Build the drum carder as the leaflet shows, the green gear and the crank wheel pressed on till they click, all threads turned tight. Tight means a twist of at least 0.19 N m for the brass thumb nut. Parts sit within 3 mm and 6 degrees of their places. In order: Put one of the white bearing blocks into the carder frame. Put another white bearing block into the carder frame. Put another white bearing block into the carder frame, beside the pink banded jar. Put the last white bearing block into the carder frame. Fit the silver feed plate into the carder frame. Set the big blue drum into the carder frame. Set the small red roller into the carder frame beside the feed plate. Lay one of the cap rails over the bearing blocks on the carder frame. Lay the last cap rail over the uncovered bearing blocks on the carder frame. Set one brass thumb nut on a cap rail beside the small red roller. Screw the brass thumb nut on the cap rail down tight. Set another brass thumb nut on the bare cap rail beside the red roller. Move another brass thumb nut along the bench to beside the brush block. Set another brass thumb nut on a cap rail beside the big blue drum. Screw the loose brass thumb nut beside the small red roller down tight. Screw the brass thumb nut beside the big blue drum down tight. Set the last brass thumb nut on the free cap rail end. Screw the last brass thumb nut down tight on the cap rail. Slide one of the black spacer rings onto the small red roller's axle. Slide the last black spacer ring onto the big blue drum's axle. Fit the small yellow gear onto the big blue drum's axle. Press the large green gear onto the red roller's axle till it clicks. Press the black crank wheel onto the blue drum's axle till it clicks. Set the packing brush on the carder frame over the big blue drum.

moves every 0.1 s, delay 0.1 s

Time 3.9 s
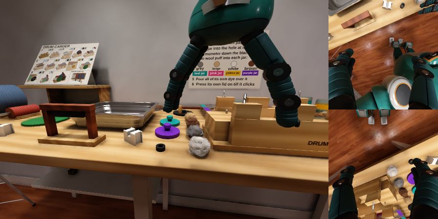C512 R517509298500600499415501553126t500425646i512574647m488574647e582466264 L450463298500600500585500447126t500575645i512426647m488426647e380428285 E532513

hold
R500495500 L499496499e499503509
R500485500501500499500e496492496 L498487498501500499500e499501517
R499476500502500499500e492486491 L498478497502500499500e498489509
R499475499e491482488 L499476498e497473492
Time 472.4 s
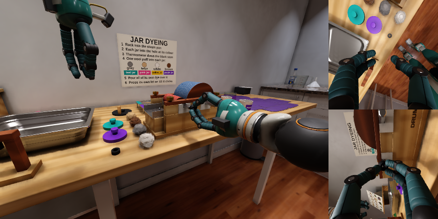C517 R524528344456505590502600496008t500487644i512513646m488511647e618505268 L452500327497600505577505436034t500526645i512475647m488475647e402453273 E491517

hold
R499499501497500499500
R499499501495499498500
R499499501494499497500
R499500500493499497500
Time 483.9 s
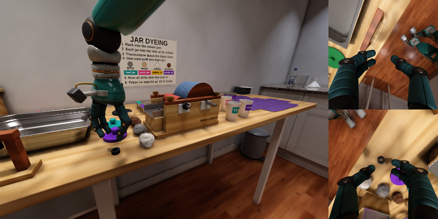C517 R463540329495600503414495551036t500473645i512526647m488526647e523450292 L406505288498600503581503442034t500526645i512475647m488475647e366451224 E491517

R500500499500535500500
R501500500500534500500
R500501499499535500500e498500499
R500500499499535500500
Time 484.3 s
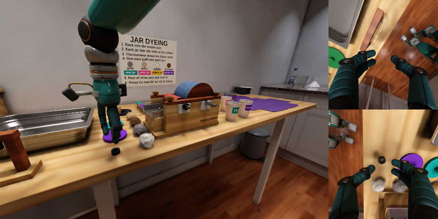C517 R463540329498600505451495587036t500473645i512526647m488526647e523449291 L406506288498600503581503442034t500526645i512475647m488475647e366452224 E491517

R500500499500535500500
R500499500500534500500e498500499
R500501499500532500500
R501501500500523500500
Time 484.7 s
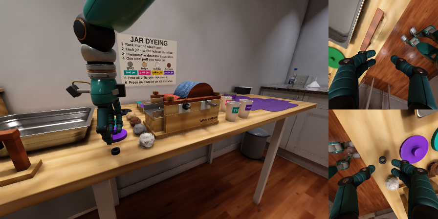C517 R463540329500600505499495600036t500473645i512526647m488526647e521449291 L406505288498600503581503442034t500526645i512475647m488475647e366451224 E491517

R500499500500512500500
hold
hold
hold
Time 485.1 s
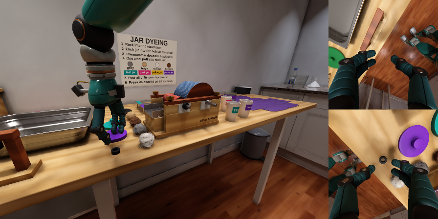C517 R463540329501600505509495599036t500473645i512526647m488526647e521449291 L406505288498600503581503442034t500526645i512475647m488475647e366451224 E491517

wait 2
R500512500
R501525500
R501530500
R500525501
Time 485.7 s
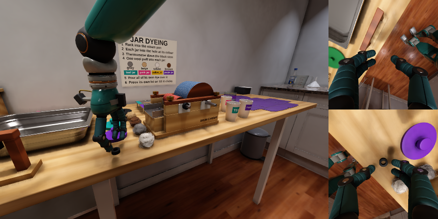C517 R463550329501600505509495599036t500473645i512526647m488526647e520455292 L406505288498600503581503442034t500526645i512475647m488475647e366451224 E491517

R500515500
R500505500
Rt500500501
hold
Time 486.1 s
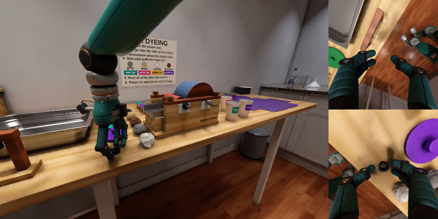C517 R463552329501600505509495599036t500473645i512526647m488526647e520458292 L406505288498600503581503442034t500526645i512475647m488475647e366451224 E491517

Rt500503501i500495500m500496500
Rt500504501i500494500m500495500
R500503500t500505500m500495500
Rt500505500i500494500m500495500
Rt500506500i500494500m500495500
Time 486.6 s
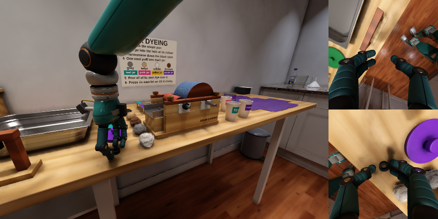C517 R463552329501600505509495599029t500475646i512521647m488521647e520458292 L406505288498600503581503442034t500526645i512475647m488475647e366451224 E491517

Ri500494500m500495500
Rt500506500i500494500m500495500
Rt500506500i500494500m500495500
Rt500506500i500494500m500495500
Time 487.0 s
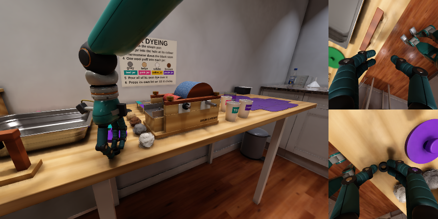C517 R463552328501600505509495599019t500479646i512514647m488516647e520458292 L406505288498600503581503442034t500526645i512475647m488475647e366451224 E491517

Rt500504500i500494500m500495500
Rt500504499i500498499m500498499
Rt500508497i500496498m500496498
Rt500512495i500493496m500493496
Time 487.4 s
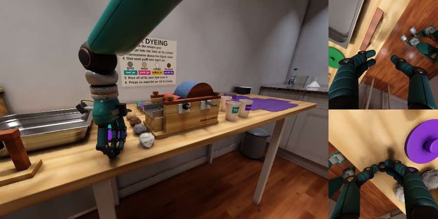C517 R463552328501600505509495599015t500480646i512511647m488514647e520457292 L406505288498600503581503442034t500526645i512475647m488475647e366451224 E491517

Rt500513495i500492496m500492497
Rm500492497
hold
hold
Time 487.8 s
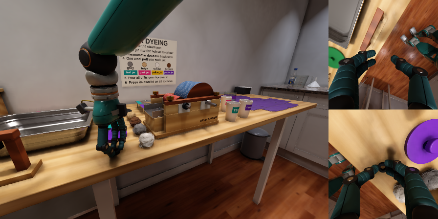C517 R463552329501600505509495599013t500482645i512511646m488513646e520457292 L406505288498600503581503442034t500526645i512475647m488475647e366451224 E491517

R501486501e501487497
R501469500e504476496
R500454500502496501500e508466495
R501452498503492501500e511465494
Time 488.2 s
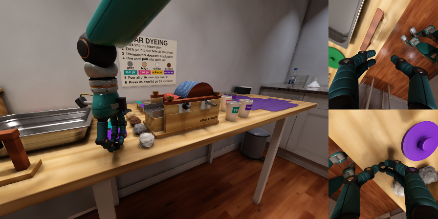C517 R463543329501600506509494599013t500482645i512511646m488513646e521449291 L406505288498600503581503442034t500526645i512475647m488475647e366451224 E491517

R504454499505487501500e514464494
R507460500507482500500
R512470501509478500500
R515476502510475500500
